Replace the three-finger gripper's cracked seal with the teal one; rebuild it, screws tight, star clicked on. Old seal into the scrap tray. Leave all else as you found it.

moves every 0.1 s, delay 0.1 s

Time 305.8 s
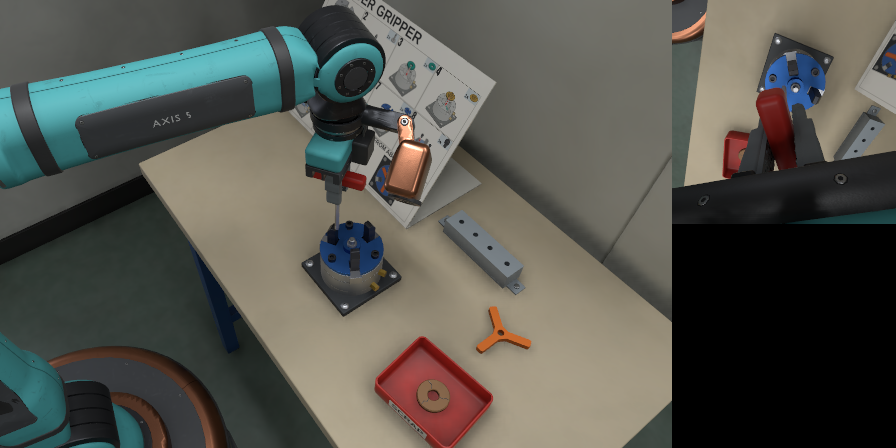C552 R502658387500600499516501599017

R502499507500435500500
R502499507501434500500
R503499507501434500500
R503499507501434500500
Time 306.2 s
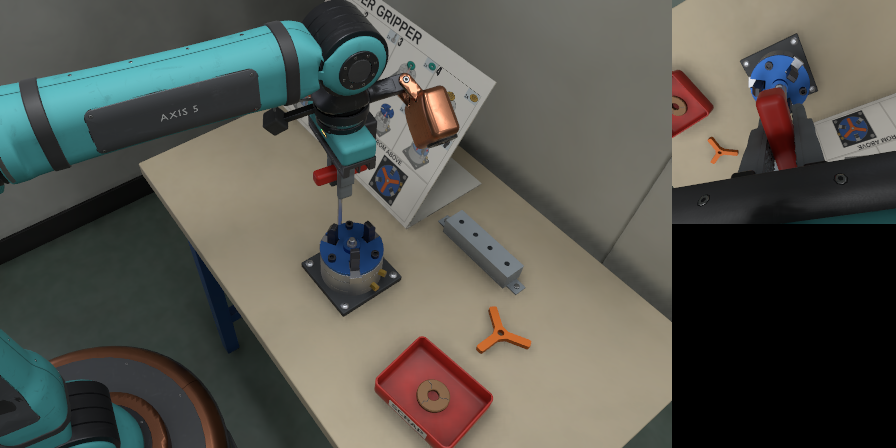C552 R503658390500600499440501580017

R503499507501434500500
R502499507500435500500
R502498507500435500500
R502498507500435500500
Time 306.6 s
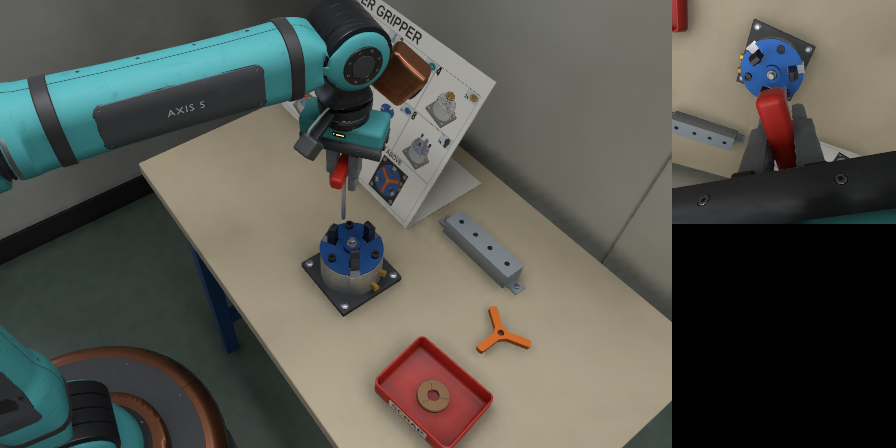C552 R504658392501600499401501513017

R503498507500434500500
R503499507500434501500
R502499507500434501500
R502500507500434501500
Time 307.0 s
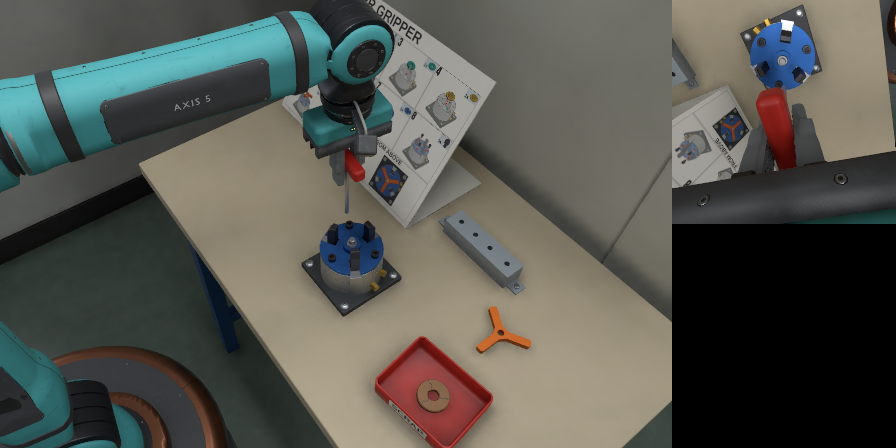C552 R505658395500600500422500438017

R502501507500436500500
R502508506500441500500
R502514505500450500500
R501518503500465501500
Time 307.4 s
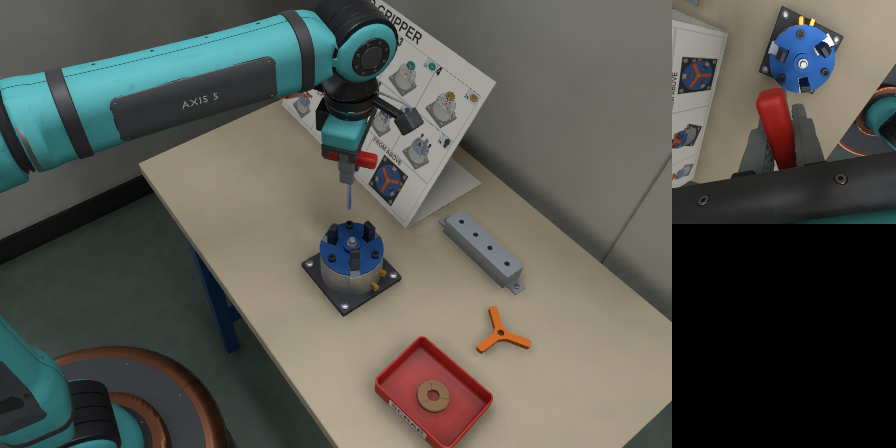C552 R506660397500600500483500401017

R500516502499479500500
R500510501500490500500
hold
hold
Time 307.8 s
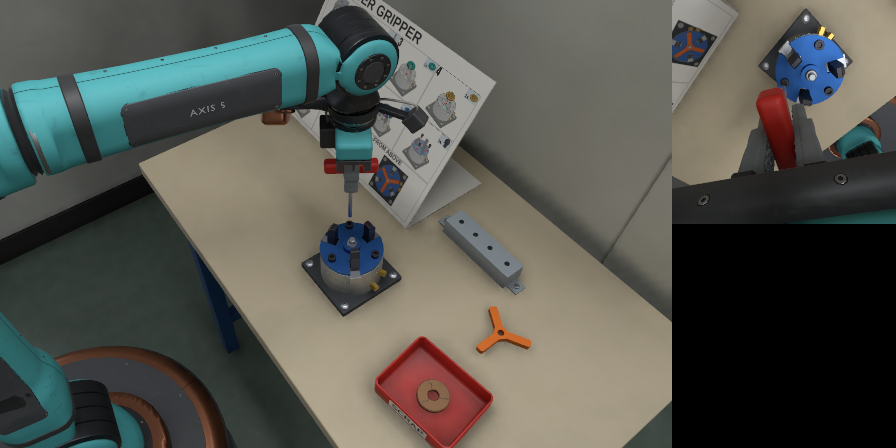C552 R507665398500600500503500400017

hold
R499503499
R499507498
R499509498
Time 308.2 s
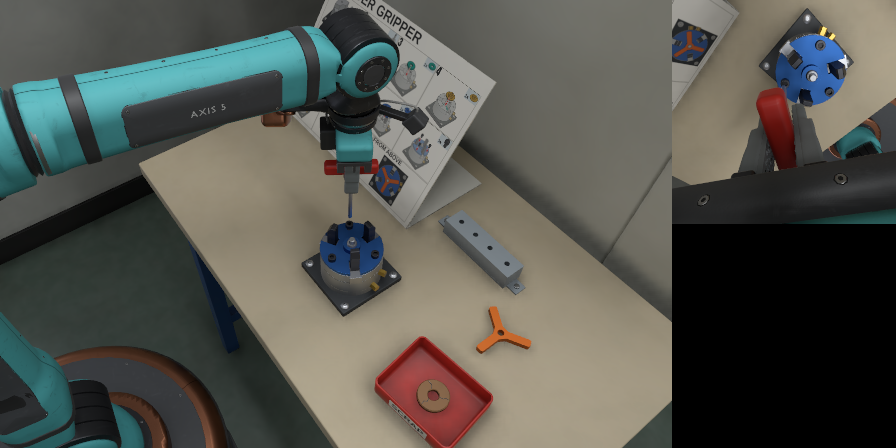C552 R507666398500600500503500400017

R499508499
R499507500
R499507500500501500500
R499504499500507501500
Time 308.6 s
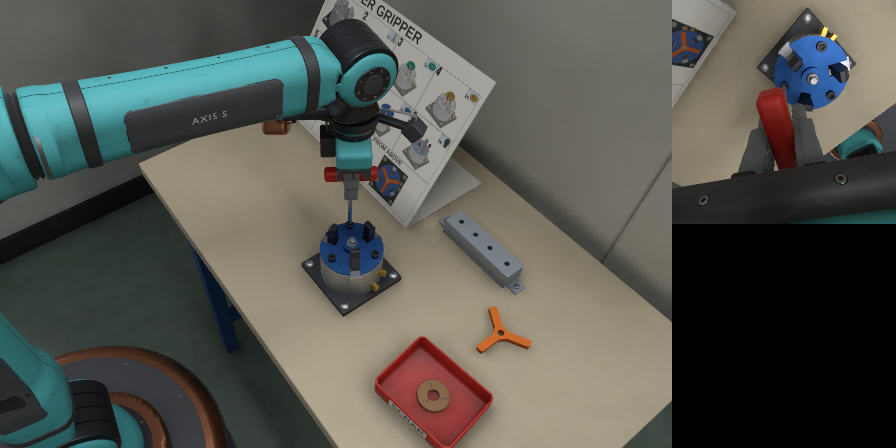C552 R507670398500600500502500400017

R499502499500517500500
R499499499500535500500
R499499500500552500500
R500498500500563500500
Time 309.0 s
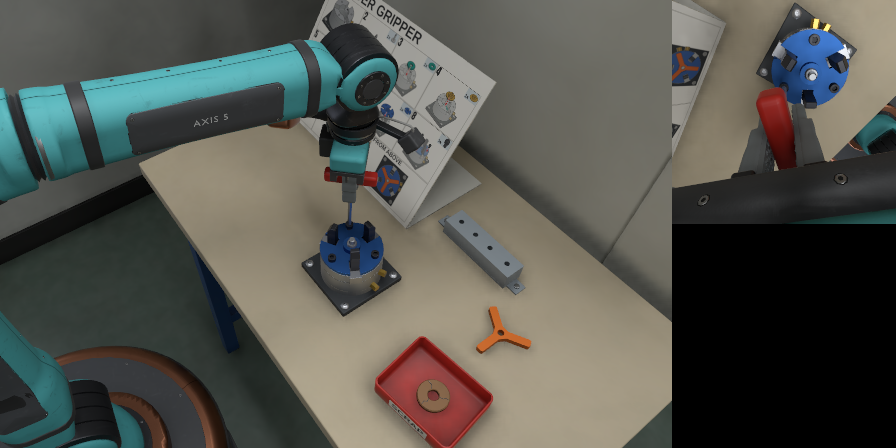C552 R507670398499600500467500406017

R499499500500567500500
R499499499500568500500
R499499499501568499500
R499499499501568499500
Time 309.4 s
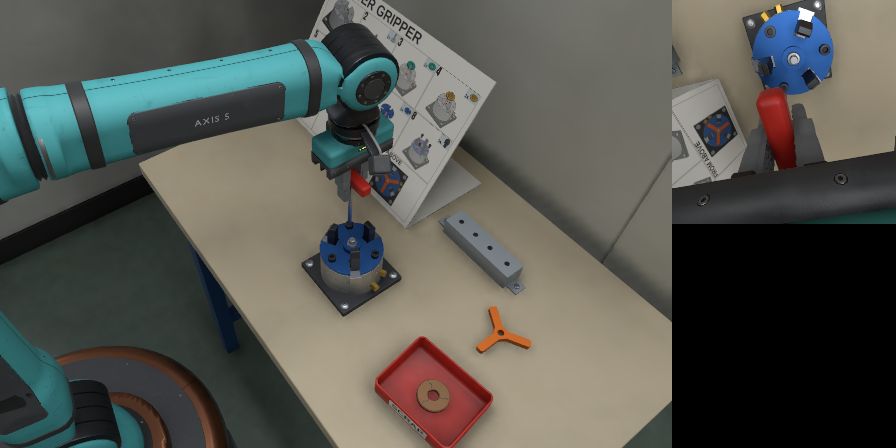C552 R507670398499600501408500460017

R499499499500568499500
R499499500500568500500
R499499500500568500500
R499499500500568500500
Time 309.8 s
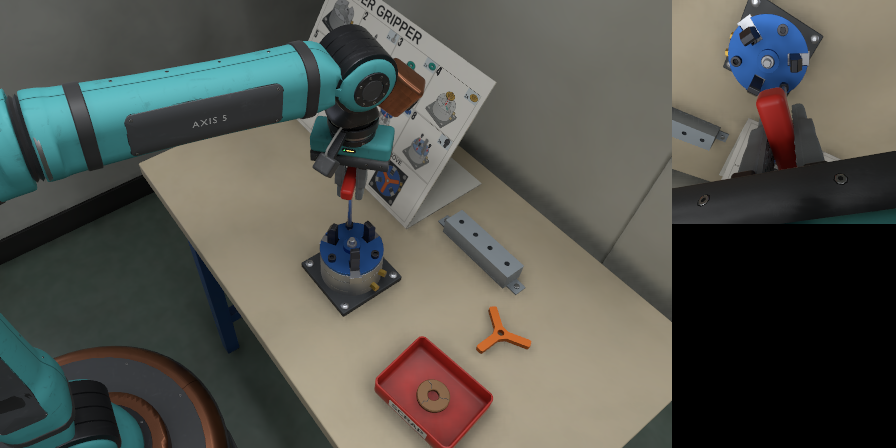C552 R507670398500600501409499541017

R499499500500568499500
R499499500500568500500
R499499500500568500500
R499499500500568500500
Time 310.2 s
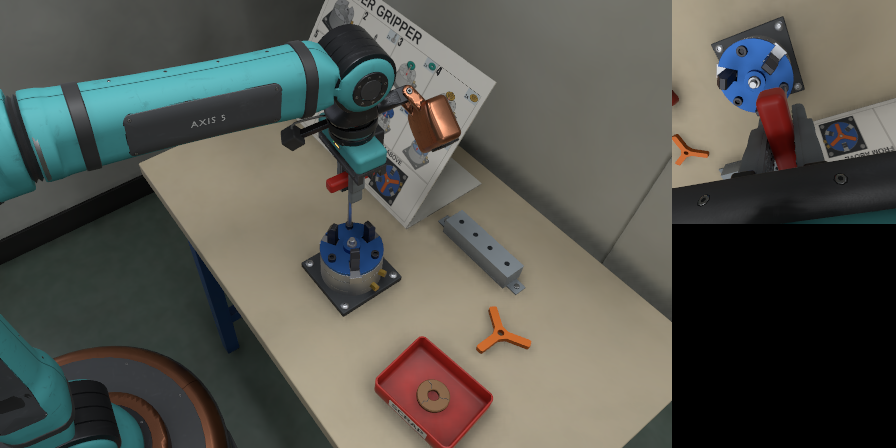C552 R507670398500600501469500595017

R499499500500568500500
R499499500500568500500
R499499500500568500500
R499498500500568500500
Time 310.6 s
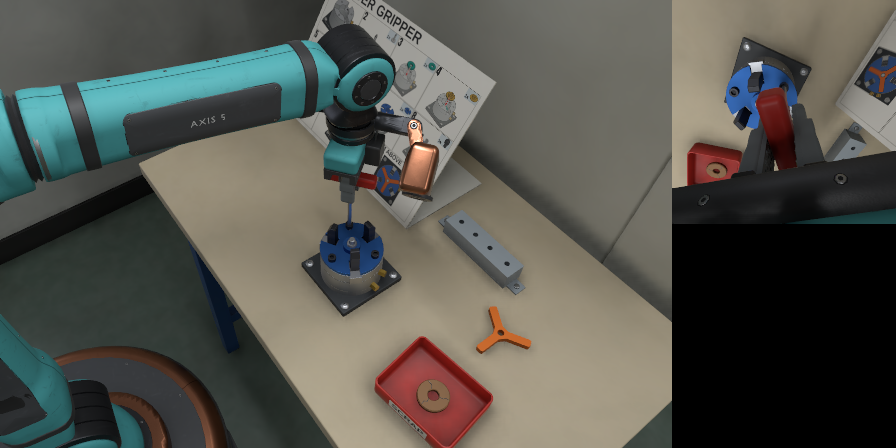C552 R507671398501600500549500587017

R500498500500567500500
R500498500500567500500
R500499499500568500500
R500499499500568500500
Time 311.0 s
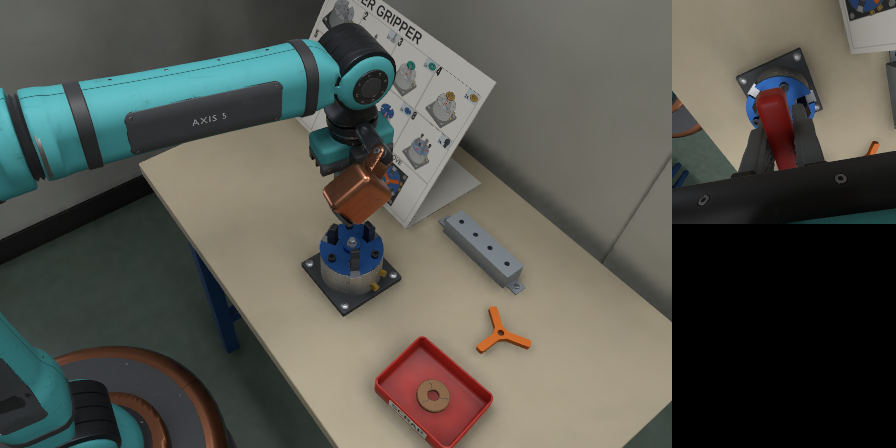C552 R507671398500600499597500523017

R499499499500568500500
R500498499500566500500
R499496499500547500500
R499493499500521500500
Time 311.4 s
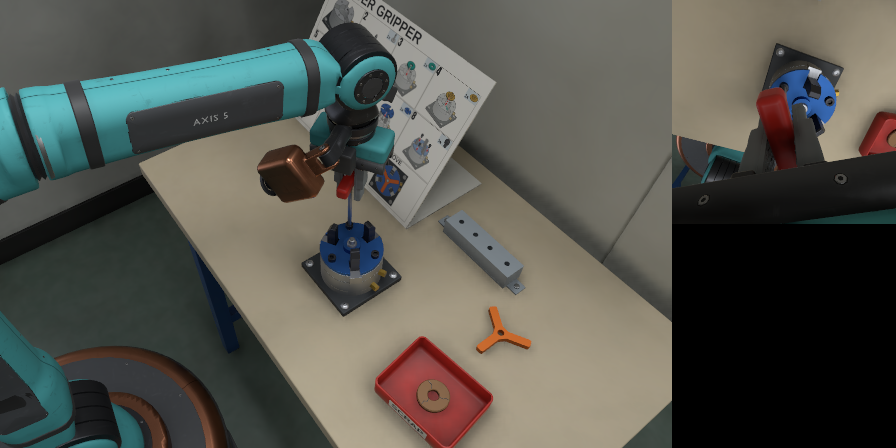C552 R507671398500600499586500448017

R499492499500486500500
R499493499500459500500
R500497500500442500500
R500498500500436500500
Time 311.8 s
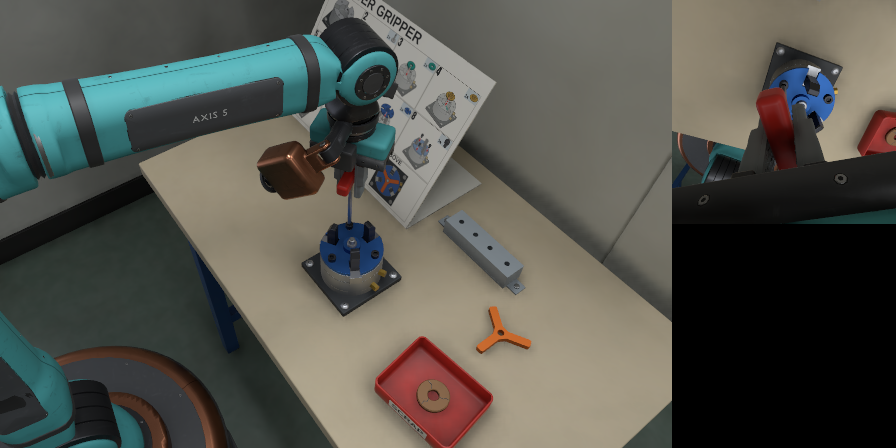C552 R507669398500600499598500481017

R499499500500435500500
R499499500500434499500
R499499499500434499500
R499498499500434499500
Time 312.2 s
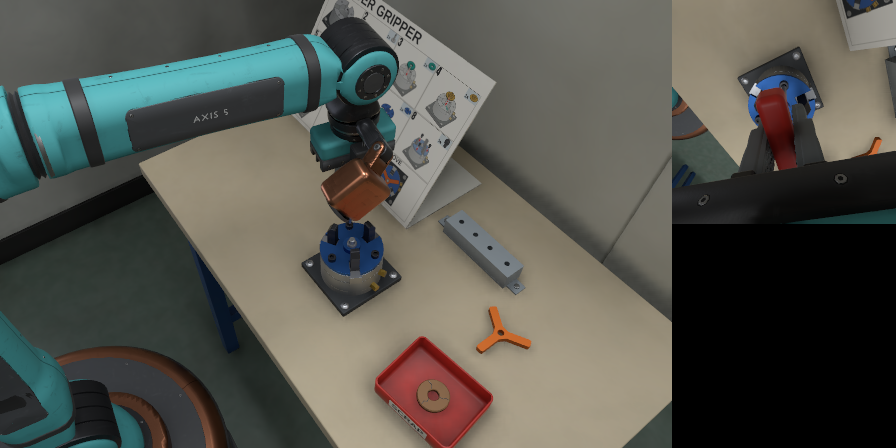C552 R507669398500600499582500557017

R499498499500434499500
R499499500500434499500
R499499500500434500500
R499499500500435500500
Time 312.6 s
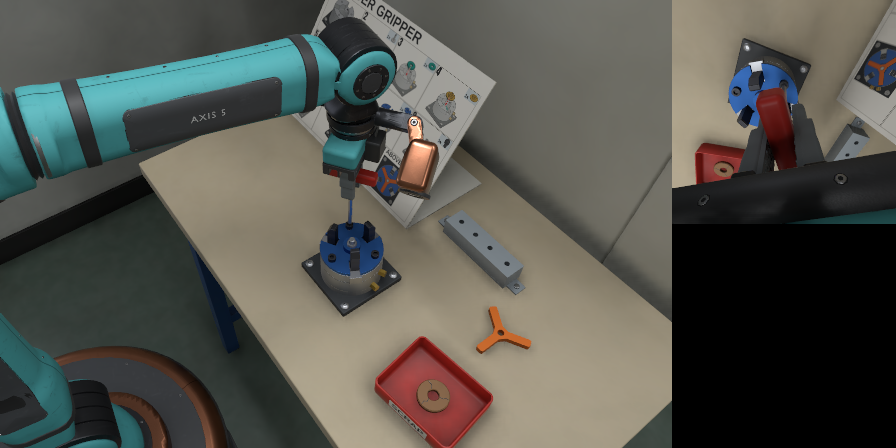C552 R507669398501600499516500599017

R499499499500435500500
R499499499500434500500
R499498499501434500500
R499498500501434500500
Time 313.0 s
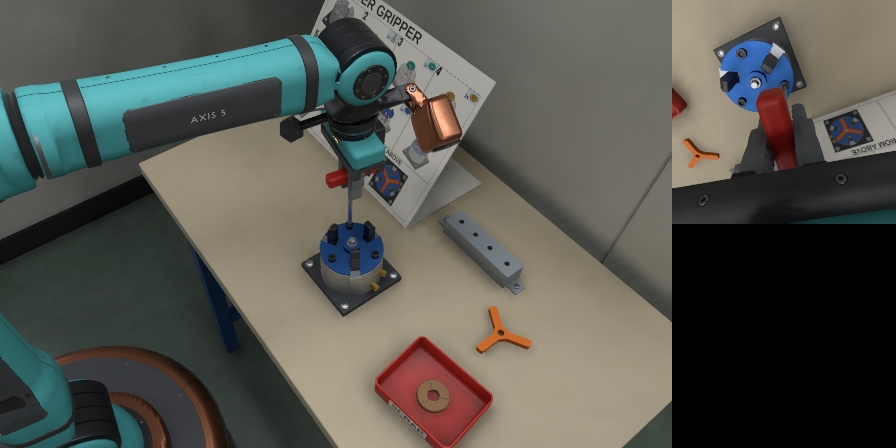C552 R507669398501600500440501580017

R499499500501434500500
R499499500500434500500
R499499499500434500500
R499499499500435500500
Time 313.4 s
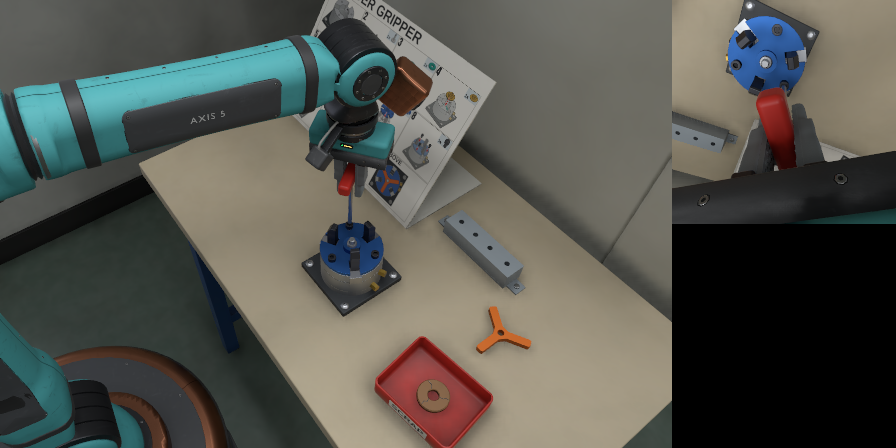C552 R507669398501600500401501512017

R499499499500435500500
R499499499500434500500
R499498500500434501500
R499498500499434501500
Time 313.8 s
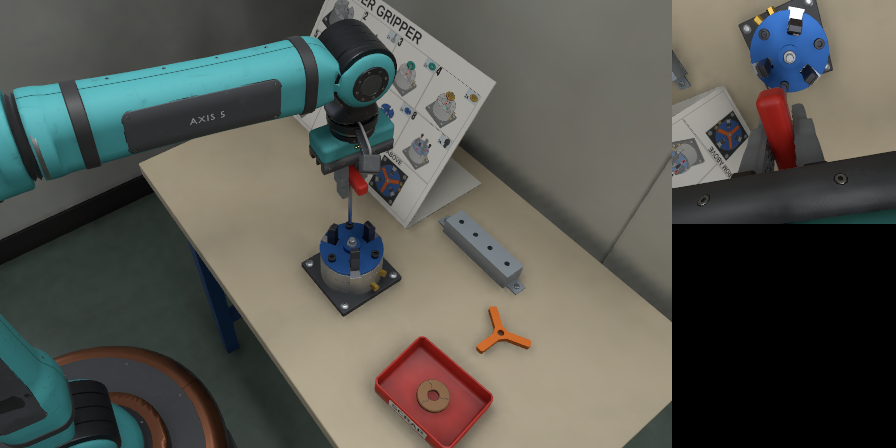C552 R507669398500600501423501437017

R500499500499434500500
R500499499499434500500
R499499499500444500500
R499498499500466501500
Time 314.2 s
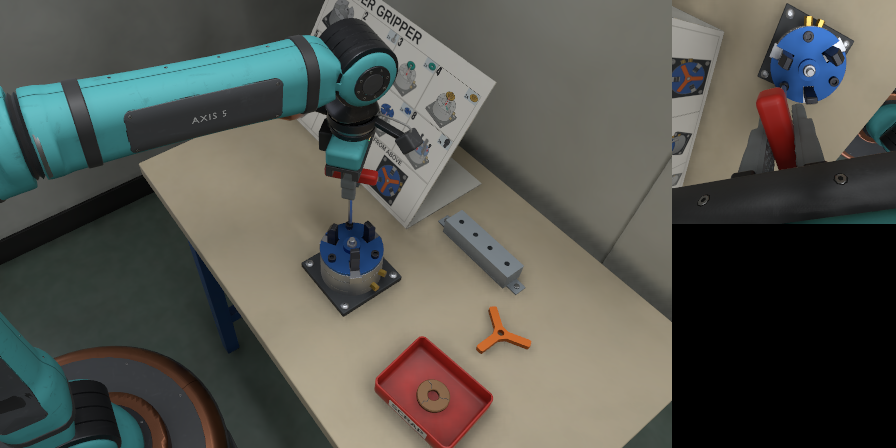C552 R507669398500600500490500401017

hold
hold
R499499500
hold
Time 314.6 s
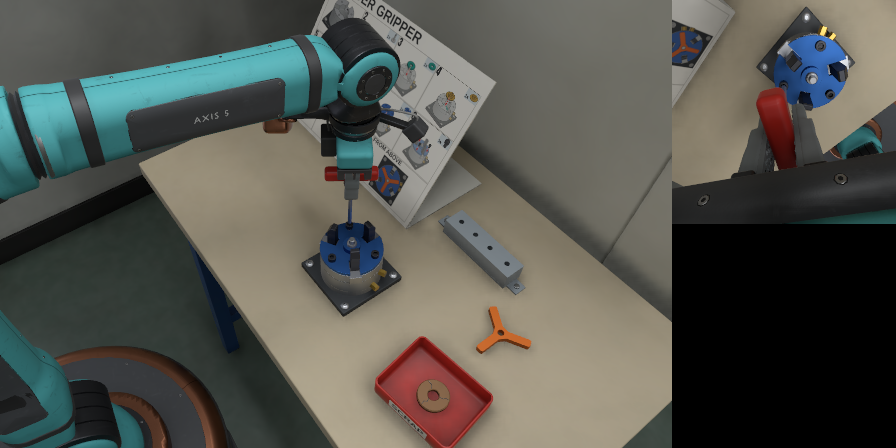C552 R507669398499600500502500400017

hold
R499500500500499500500
R499502500
R500505500
R500505499500503500500
R499503499500510500500
